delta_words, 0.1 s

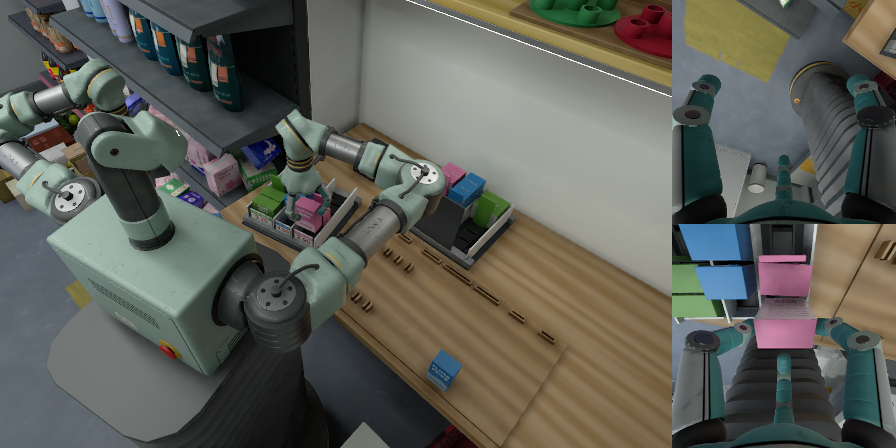R -77 781 729, 0 100 -1, 49 -1 -87, 55, tips 0 -39 147, 35 22 147, -22 13 144. L -505 725 832, 0 100 0, 97 0 22, 142, tips 0 82 147, 71 -41 147, -71 -41 147. Base. Camera 929, 0 75 66, 100 -1 0

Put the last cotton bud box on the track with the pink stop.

R down 3 away 1 close 15t500510498i490487497m500500500 L right 0 tipaway 0t500500500 B500500500
